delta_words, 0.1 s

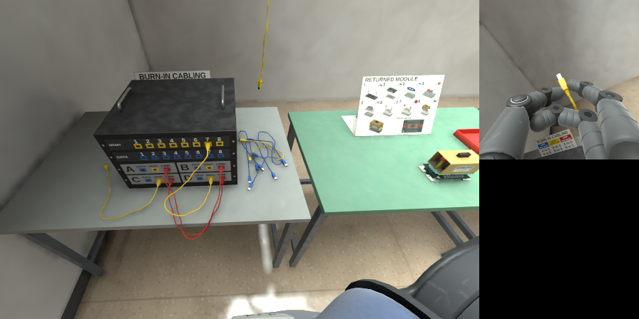R 89 -186 799, -10 16 98, 85 53 0, 0, tips 0 -2 170, 15 23 178, -15 -24 120. Base. Head -14 46. Camera 1573, 0 72 69, 100 0 0

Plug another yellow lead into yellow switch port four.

R right 0t500515490i500479492m500499499 B500500500 E500500
